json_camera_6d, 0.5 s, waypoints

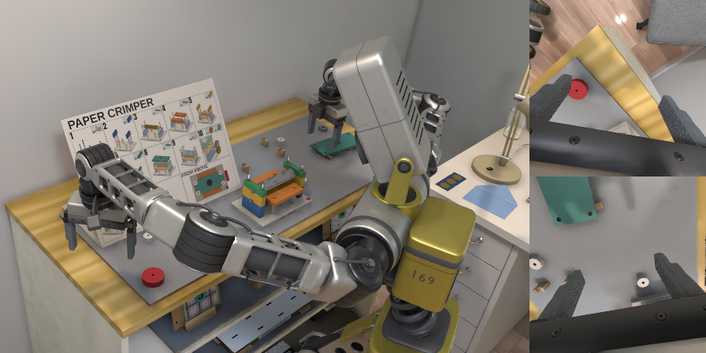R 171 -118 1795, -11 82 56, 64 49 -59, 88. L -332 145 1233, -10 82 56, -99 -14 3, 110. Base. Camera 1016, 10 -82 -56
{"right": {"position": [0.171, -0.118, 1.795], "rotation": [0.762, -0.292, 0.579, 0.639, 0.490, -0.593], "gripper": 0.088}, "left": {"position": [-0.332, 0.145, 1.233], "rotation": [-0.109, 0.552, -0.827, -0.989, -0.144, 0.034], "gripper": 0.110}, "base": [0.000, 0.000, 0.000]}

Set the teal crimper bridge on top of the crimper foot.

{"right": {"position": [0.241, -0.148, 1.935], "rotation": [0.797, -0.264, 0.543, 0.594, 0.504, -0.627], "gripper": 0.088}, "left": {"position": [-0.332, 0.145, 1.233], "rotation": [-0.109, 0.551, -0.827, -0.989, -0.144, 0.034], "gripper": 0.110}, "base": [0.000, 0.000, 0.000]}
